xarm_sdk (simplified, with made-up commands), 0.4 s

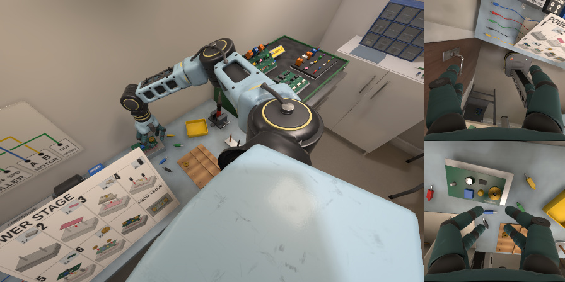R 507 -282 919, -5 4 -100, -21 -98 -3, 35, tips 19 -25 131, 19 25 131, -19 25 131, -19 -25 131. L 412 410 1269, 0 0 -100, 0 -100 0, 112, tips 19 66 131, 19 -66 131, -19 -66 131, -19 66 131. Base. Head -60 56. Camera 90 -61 1497, 28 -49 -83, -86 -50 0
right.set_servo_cartesian([507.2, -281.8, 918.7, -178.3, 3.2, -12.3])
right.set_gripper_position(264)
right.move_thumb(18.5, -25.5, 131.0)
right.move_index(18.6, 25.4, 131.0)
right.move_middle(-18.6, 24.8, 130.8)
right.move_ring(-18.6, -25.2, 131.0)
left.set_servo_cartesian([412.0, 410.2, 1268.9, 179.9, 0.2, 0.0])
left.set_gripper_position(850)
left.move_thumb(18.6, 66.1, 131.0)
left.move_index(18.6, -66.1, 131.0)
left.move_middle(-18.6, -66.1, 131.0)
left.move_ring(-18.6, 66.1, 131.0)
base.move(0.0, 0.0, 0.0)
head.move(-59.9, 55.8)

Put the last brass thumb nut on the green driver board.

right.set_servo_cartesian([475.1, -285.3, 918.7, -177.4, 1.2, 25.3])
right.set_gripper_position(262)
right.move_thumb(18.7, -25.9, 131.0)
right.move_index(18.6, 25.8, 130.7)
right.move_middle(-18.6, 25.0, 130.8)
right.move_ring(-18.6, -25.3, 131.0)
left.set_servo_cartesian([411.5, 410.4, 1268.6, 180.0, 0.1, 0.0])
base.move(0.0, -0.1, 0.0)
